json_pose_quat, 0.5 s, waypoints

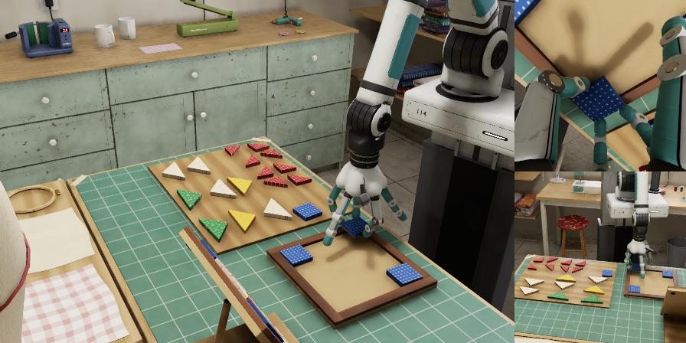R 440 -13 54, 0 -1 -100, -25 -97 1, 55, tips 0 -35 147, 102 -33 138, 21 29 146, -21 29 146, -101 -33 139. Base. Camera 1314 586 727, -61 -64 -47, -73 69 1
{"arm": {"position": [0.440, -0.013, 0.054], "rotation": [0.003, 0.992, -0.128, -0.001], "gripper": 0.055, "thumb": [0.000, -0.035, 0.147], "index": [0.102, -0.033, 0.138], "middle": [0.021, 0.029, 0.146], "ring": [-0.021, 0.029, 0.146], "little": [-0.101, -0.033, 0.139]}, "base": [0.000, 0.000, 0.000]}

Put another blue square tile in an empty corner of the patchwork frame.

{"arm": {"position": [0.440, -0.013, 0.053], "rotation": [0.000, 0.992, -0.128, -0.001], "gripper": 0.040, "thumb": [0.000, -0.030, 0.145], "index": [0.102, -0.034, 0.138], "middle": [0.021, 0.025, 0.145], "ring": [-0.019, 0.026, 0.145], "little": [-0.105, -0.034, 0.136]}}
